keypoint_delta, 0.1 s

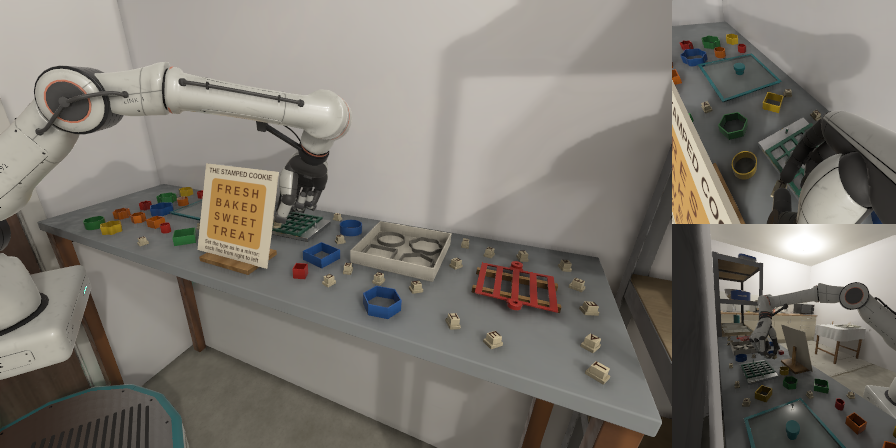R -146 316 751, -35 91 -21, -12 18 98, 0, tips 25 50 155, 26 82 157, 9 62 96, -14 58 85, -30 58 77. Base. Camera 1189, -1 39 92, 100 2 0

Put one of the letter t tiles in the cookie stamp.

R526496514499503512509503502t501506497i501494497m500500496r499501496l500501497
